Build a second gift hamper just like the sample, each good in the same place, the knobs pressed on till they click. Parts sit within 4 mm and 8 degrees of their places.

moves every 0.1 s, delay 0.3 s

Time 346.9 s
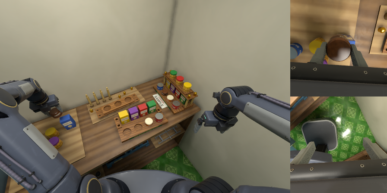C546 R574628319500600500600500500110e584540247 L370645356493599512587500548052e412551292 E501546

L557500496500506499500
L558500496500505500500
L558499496500505500500
L556499496500506500500
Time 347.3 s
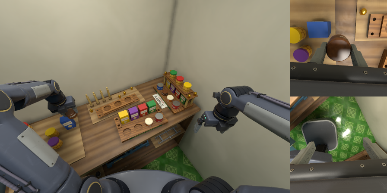C546 R574628319500600500600500500110e584540247 L394645355494599513591500541052e419545286 E501546

L556499497499506499500
L558500497499506499500
L557500496500505500500
L556500496500505500500
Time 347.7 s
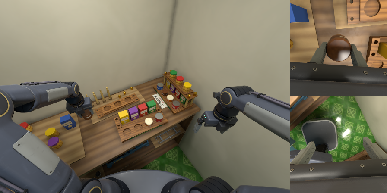C546 R574628319500600500600500500110e584540247 L418645354495599513594500534052e424541283 E501546

L556500496500505499500
L555500496500506499500
L557500496500506500500
L557499496500506500500
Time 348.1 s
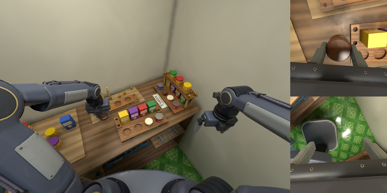C546 R574628319500600500600500500110e584540247 L442646353496599513596501527052e430540284 E501546

L557500496500505500500
L555501496500505499500
L554505496500506499500
L545518497500506499500
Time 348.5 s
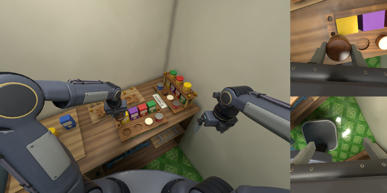C546 R574628319500600500600500500110e584540247 L465646352497599513598501518052e437540288 E501546

L536533497500506500500
L519544498501505500500
L506546499501505499500
L499538499
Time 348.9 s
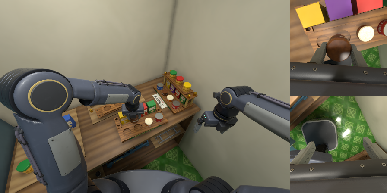C546 R574628319500600500600500500110e584540247 L486652351498599513599500511052e448542295 E501546

L498526499500502500500
L499512499
L499503499
hold
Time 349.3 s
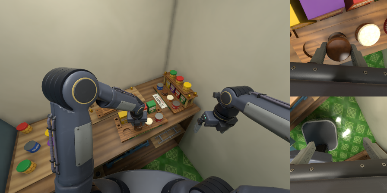C546 R574628319500600500600500500110e584540247 L490669350499599513600500505052e458548305 E501546

hold
hold
L499499499
L498499499
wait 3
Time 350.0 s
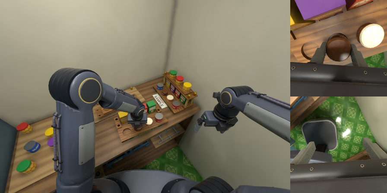C546 R574628319500600500600500500110e584540247 L489671350499599513600500504052e460550307 E501546

L499500499
L499502499
L499504499
L500504499
L500504499
L499505499
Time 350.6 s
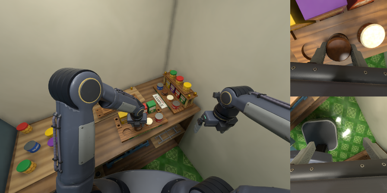C546 R574628319500600500600500500110e584540247 L489671350499599513600500504052e460550307 E501546

L499505499
L499505499
L499505499
hold
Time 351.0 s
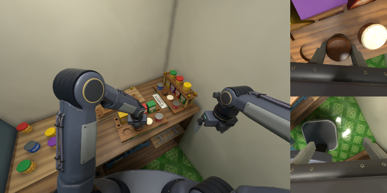C546 R574628319500600500600500500110e584540247 L489674350499599513600500504052e461551309 E501546

hold
L500500500500500500510
hold
hold
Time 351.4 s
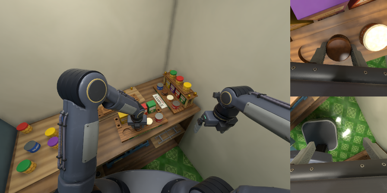C546 R574628319500600500600500500110e584540247 L489676350499599513600500504052e462552310 E501546

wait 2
L499500499
L499498499
L499490499
L499480499
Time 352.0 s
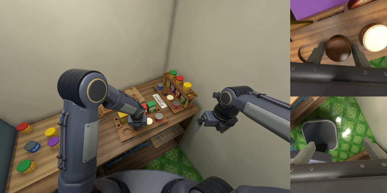C546 R574628319500600500600500500110e584540247 L489676350499599513600500504062e462552310 E501546

L495467498500498499500
L488460496499496499507
L470470492499496500500
L453486489498496500500
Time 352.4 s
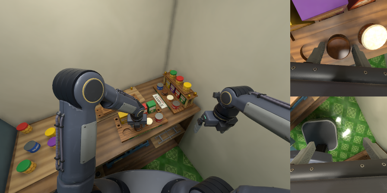C546 R574628319500600500600500500110e584540247 L489672350499599513600500504062e460550308 E501546

L445496488498495500500
L444498488499495500500
L444499487499495500500
L444499487499495500500
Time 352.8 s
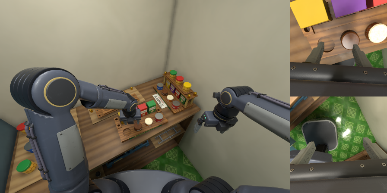C546 R574628319500600500600500500110e584540247 L478660348499599512600500510069e448544299 E501546

L444498488499495500500
L445498488499496500500
L445499487498496500500
L445499487498495500500
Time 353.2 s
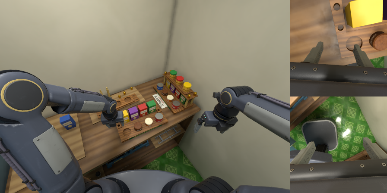C546 R574628319500600500600500500110e584540247 L454660343499599510599499517069e435541291 E501546

L444498488499495500500
L444498487499495500500
L444498487499496500500
L446498488499496500500
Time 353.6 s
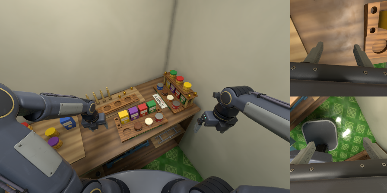C546 R574628319500600500600500500110e584540247 L432659338499600508597499523069e426541283 E501546

L444498487498495500500
L444498487498495500500
L445499488499495500500
L444499487499495500500
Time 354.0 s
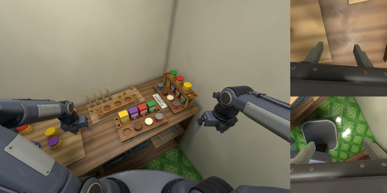C546 R574628319500600500600500500110e584540247 L409659333499600506596499529069e420542278 E501546

L446499487499496500500
L445498487499496501500
L444498487499495501500
L444498487499495500500
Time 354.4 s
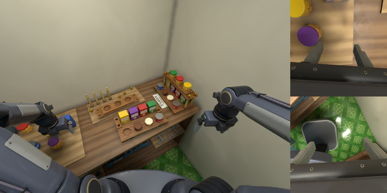C546 R574628319500600500600500500110e584540247 L385658328500600504593499536069e415544279 E501546

L444498487499495500500
L445499488498495500500
L449503488498496500500
L455509489499496500500
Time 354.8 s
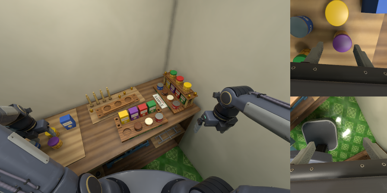C546 R574628319500600500600500500110e584540247 L362658323500600502591499542069e408549282 E501546

L471515493
L487517496500498501500
L498511499
hold
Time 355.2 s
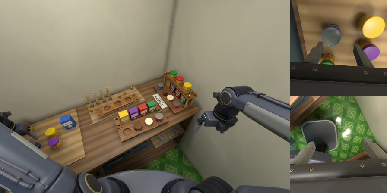C546 R574628319500600500600500500110e584540247 L341660318501600500588499548069e399558287 E501546

hold
hold
hold
hold
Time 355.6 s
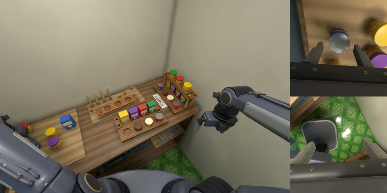C546 R574628319500600500600500500110e584540247 L337665317500600500587500549069e396562288 E501546

hold
L502498499
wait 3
L500505500
L500511500
L501517499
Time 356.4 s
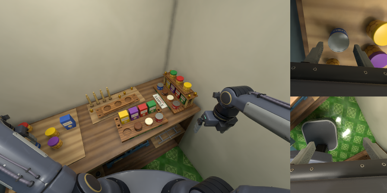C546 R574628319500600500600500500110e584540247 L338664317500600500587500549069e396561288 E501546

L501521499
L501519499
L500515499
L500508499
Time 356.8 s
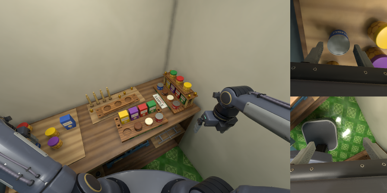C546 R574628319500600500600500500110e584540247 L338669317500600500587500549069e395564290 E501546

hold
L501499499
L501499499500500500460
L501499499500500500460
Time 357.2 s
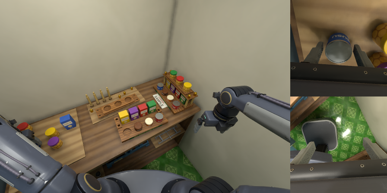C546 R574628319500600500600500500110e584540247 L338675317500600500587500549069e392567291 E501546

L501499499500500500460
hold
L501499499500500500460
L501499499500500500460
L501499499500500500490
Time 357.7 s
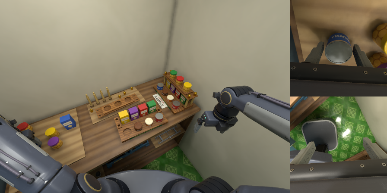C546 R574628319500600500600500500110e584540247 L338676317500600500587500549059e392567291 E501546

L501499499500500500490
L501499499500500500490
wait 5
L501489499500501500500
L501478499500502500500
L501462499500505500500
L504452499500508500500
L517452502500509500500
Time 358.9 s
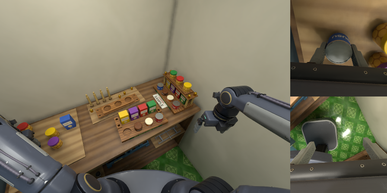C546 R574628319500600500600500500110e584540247 L338675317500600500587500549053e393566291 E501546

L533462505500509500500
L547479508500510500500
L554493509500510500500
L557502509500509499500
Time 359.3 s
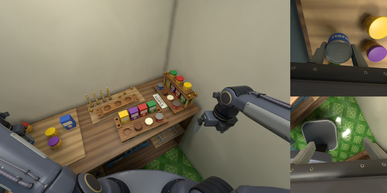C546 R574628319500600500600500500110e584540247 L340658318500600500591500540053e399558286 E501546

L558503509500509499500
L556503509500510500500
L558503510500510500500
L558503510500510500500
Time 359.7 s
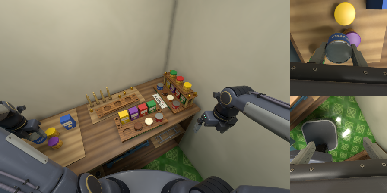C546 R574628319500600500600500500110e584540247 L361653322500600500596500527053e409548280 E501546

L557503509500509499500
L558503509500509499500
L558503509500510499500
L558503510500510500500
